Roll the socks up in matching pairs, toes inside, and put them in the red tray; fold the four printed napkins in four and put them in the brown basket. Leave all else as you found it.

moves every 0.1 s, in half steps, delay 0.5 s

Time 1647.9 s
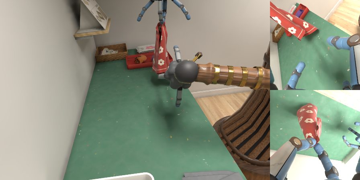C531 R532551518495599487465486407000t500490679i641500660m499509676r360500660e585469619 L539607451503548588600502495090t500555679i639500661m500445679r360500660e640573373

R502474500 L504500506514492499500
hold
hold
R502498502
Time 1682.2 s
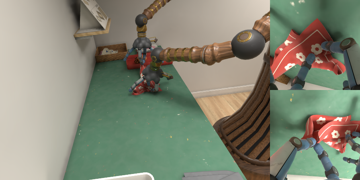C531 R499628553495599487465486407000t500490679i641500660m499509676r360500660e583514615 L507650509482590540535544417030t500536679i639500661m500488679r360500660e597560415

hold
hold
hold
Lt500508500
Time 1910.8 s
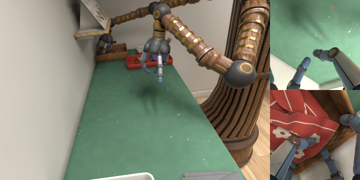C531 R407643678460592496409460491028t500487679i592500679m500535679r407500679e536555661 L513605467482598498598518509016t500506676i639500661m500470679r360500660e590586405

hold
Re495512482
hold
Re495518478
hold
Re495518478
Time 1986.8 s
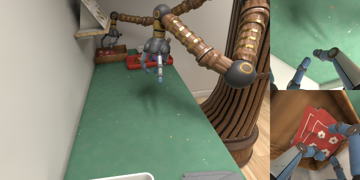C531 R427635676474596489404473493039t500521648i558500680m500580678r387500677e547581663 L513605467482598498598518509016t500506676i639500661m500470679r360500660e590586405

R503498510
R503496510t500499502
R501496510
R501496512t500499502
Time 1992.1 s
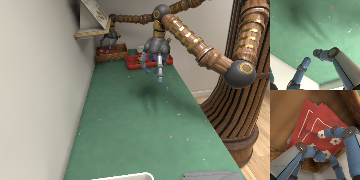C531 R422639686474596494404474492033t500522647i545500679m500575678r455500679e541571661 L513605467482598498598518509016t500506676i639500661m500470679r360500660e590586405

Rt500500502
hold
Rt500499502
Rt500499502
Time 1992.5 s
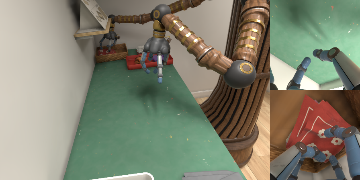C531 R420641686475597498404475491033t500522646i545500679m500575678r455500679e539569659 L513605467482598498598518509016t500506676i639500661m500470679r360500660e590586405

R506498498
Rt500501497
R504498498
hold
Rt500500499
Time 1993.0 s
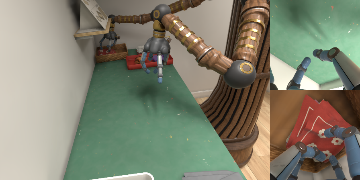C531 R420641687475597498404474491034t500521649i545500679m500575678r455500679e539569659 L513605467482598498598518509016t500506676i639500661m500470679r360500660e591586405

R504498498
R504510496500500502500
R503524492t500500501
R501530492500500502500
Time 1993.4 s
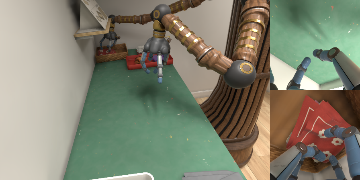C531 R421641686475597498404474491033t500522647i545500679m500575678r455500679e540570659 L513605467482598498598518509016t500506676i639500661m500470679r360500660e591586405

R501526492t500500502
R504518494500500502500t500499502
R504510496t500499502
R504506500t500499502
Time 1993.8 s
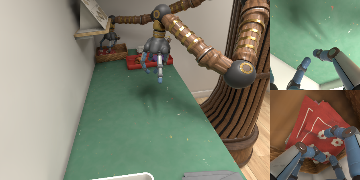C531 R421644686474597498404474491033t500522646i545500679m500575678r455500679e540571658 L513605467482598498598518509016t500506676i639500661m500470679r360500660e591586405

R504506500t500500501
R504506498t500501497
R506506498
R506506498
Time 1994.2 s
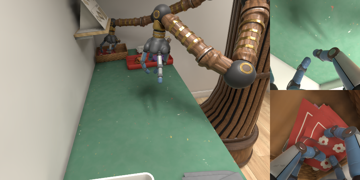C531 R420649685473596498404473491034t500521649i545500679m500575678r456500679e540572657 L513605467482598498598518509016t500506676i639500661m500470679r360500660e591586405

R504506500t500500499
R504504498
hold
Rt500500501
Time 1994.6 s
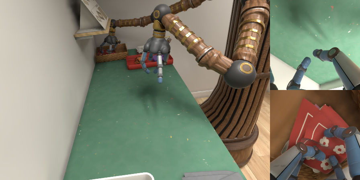C531 R420650685473596498404473491034t500522647i545500679m500575678r456500679e539572657 L513605467482598498598518509016t500506676i639500661m500470679r360500660e591586405

hold
Rt500500502
Rt500499502
R506502500t500499502
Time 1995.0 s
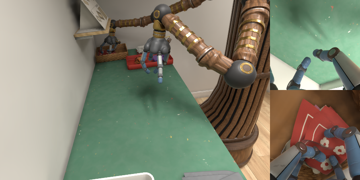C531 R420651685473596498404473491033t500522647i544501679m500575678r456500679e539572656 L513605467482598498598518509016t500506676i639500661m500470679r360500660e591586405

R510502499500502500500t500499502
R512502501500504500500
R514502501500504500500t500501497
R516502499500506500500
R516502501
R514502501498504500500
R514502501500506500500
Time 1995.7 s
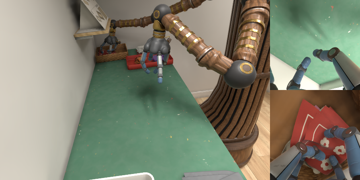C531 R421651685473596498404473492035t500521650i544501679m500575678r456501679e540574657 L513605467482598498598518509016t500506676i639500661m500470679r360500660e590586405

R514502501
R510502499500502498500t500500501
hold
Rt500499502
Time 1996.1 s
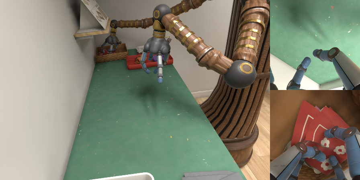C531 R423651685472596499404472495033t500522647i544502679m500575678r456501679e544578659 L513605467482598498598518509016t500506676i639500661m500470679r360500660e591586405

Rt500499502
Rt500499503
Rt500499503
R506502502t500500501
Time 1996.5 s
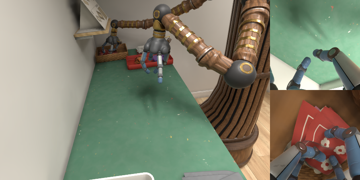C531 R424651685472596500404472497033t500522648i544502679m500575678r456501679e545580659 L513605467482598498598518509016t500506676i639500661m500470679r360500660e590586405

R510502501500502500500t500501497e500496504
R512502501500506500500
R514500503500506500500
R514502501500506500500t500500499
R514502501500506500500
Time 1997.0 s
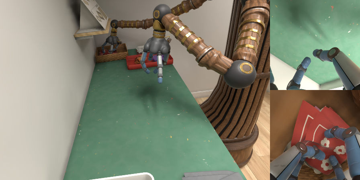C531 R424651685472596500404472497035t500521651i544502679m500575678r456501679e545580659 L513605467482598498598518509016t500506676i639500661m500470679r360500660e590586405

R514502501500506498500
R514502503500506498500t500500501
R514502503t500500502
R514502501500504500500t500499502
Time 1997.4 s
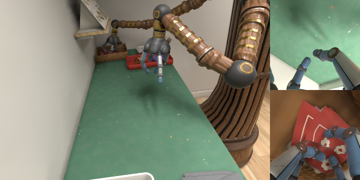C531 R426651685472596501404472501034t500522648i545502679m500575678r456501679e548583661 L513605467482598498598518509016t500506676i639500661m500470679r360500660e591586405

R512502501500506500500t500499502
R510502501
Rt500501497
hold
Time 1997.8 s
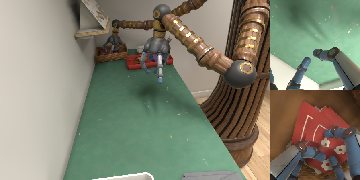C531 R428651686472596502404472505034t500522649i545502679m500575678r456501679e550585662 L513605467482598498598518509016t500506676i639500661m500470679r360500660e591586405

hold
hold
hold
R502498500t500500501
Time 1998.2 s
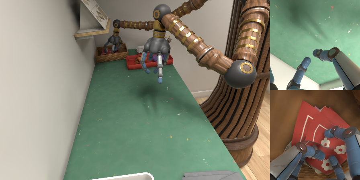C531 R429651686472596503404472507034t500521650i545502679m500575678r456502679e551587662 L513605467482598498598518509016t500506676i639500661m500470679r360500660e591586405

R502494500
R502492500t500499502
R500490500t500499502
R500484500t500499502
R502480500
R504478500t500501497
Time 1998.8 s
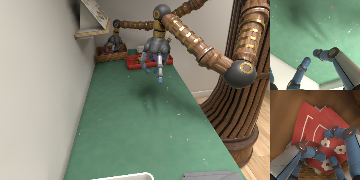C531 R429651686472596503404472507033t500522648i545501679m500575678r456501679e551587662 L513605467482598498598518509016t500506676i639500661m500470679r360500660e591586405

R504480500
R502480500
R502482498
R502488498
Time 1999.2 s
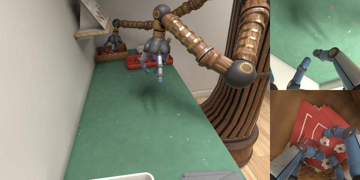C531 R429649686472596503404472508035t500521650i545500679m500575678r456500679e551586662 L513605467482598498598518509016t500506676i639500661m500470679r360500660e591586405

hold
Rt500500501
hold
R504496500t500499502
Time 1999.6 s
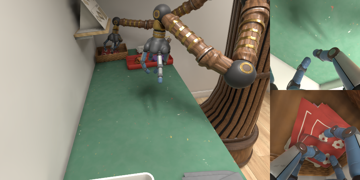C531 R429644686472596503404472508033t500522647i545500679m500575678r456500679e551585663 L513605467482598498598518509016t500506676i639500661m500470679r360500660e591586405

R504488500500498500500t500499502
R506478498502496500500t500499503
R508474497502496500500t500500501
R508476497500496500500t500501497
R506476498500496500500
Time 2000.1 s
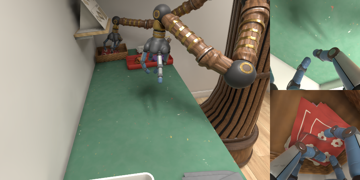C531 R429644686473596503404472508034t500522648i545500679m500575678r456500679e551585663 L513605467482598498598518509016t500506676i639500661m500470679r360500660e591586405

R506476500500496500500
R508476499500494500500t500500499
R508476499
R504486500500498500500
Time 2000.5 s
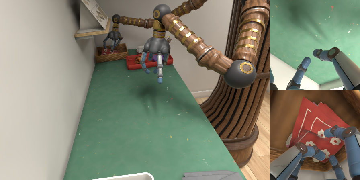C531 R430639686472596502404472505034t500521650i545500679m500575678r456500679e551585664 L513605467482598498598518509016t500506676i639500661m500470679r360500660e591586405

R502494500t500500501
hold
Rt500500501
Rt500499502
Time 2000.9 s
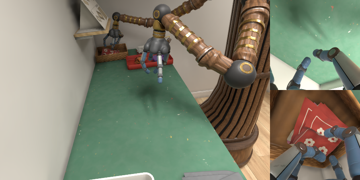C531 R431634686472596502404472501033t500522647i545500679m500575678r456500679e552585665 L513605467482598498598518509016t500506676i639500661m500470679r360500660e591586405

Rt500499502
hold
Rt500501497
hold
R502496500
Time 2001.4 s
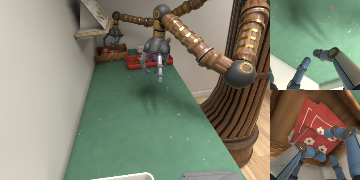C531 R431634686472596501404472501034t500522648i545500679m500575678r456500679e552584666 L513605467482598498598518509016t500506676i639500661m500470679r360500660e591586405

hold
hold
R513492491500502500500
R525486484500504498500t500500501
R531484482500504498500
